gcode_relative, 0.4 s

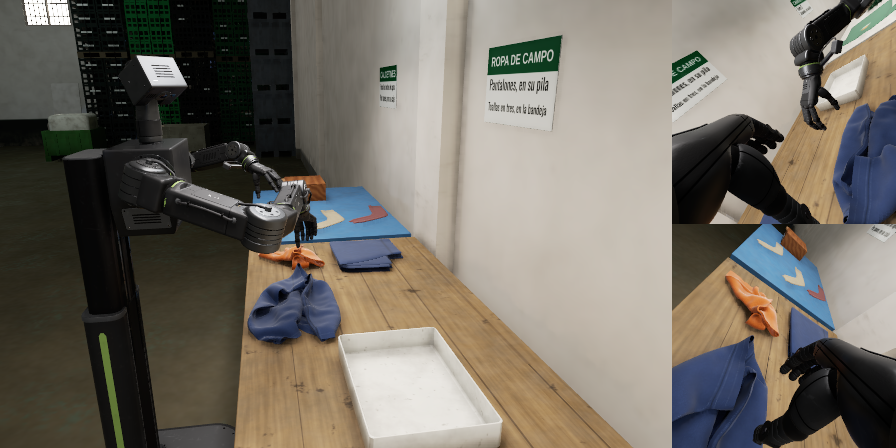R 456 59 1009, 0 -1 -100, 34 94 -1, 60, tips 13 4 105, 18 76 106, 3 76 105, -11 78 102, -23 80 90. L 359 277 1121, 24 -25 -94, -67 66 -34, 81, tips 13 10 103, 18 -89 104, 3 -90 105, -11 -90 102, -24 -88 86. Base. Camera 363 -1360 1470, 14 95 -28, 99 -15 -1

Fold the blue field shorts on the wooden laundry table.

T1 G91 G1 X-6.2 Y14.0 Z-42.1 A0.3 B-0.2 C6.3 S64.6
T1 M100 (thumb) -0.1 -13.2 -1.6
T1 M100 (index) 0.0 8.0 -1.3
T1 M100 (middle) 0.0 3.9 -0.3
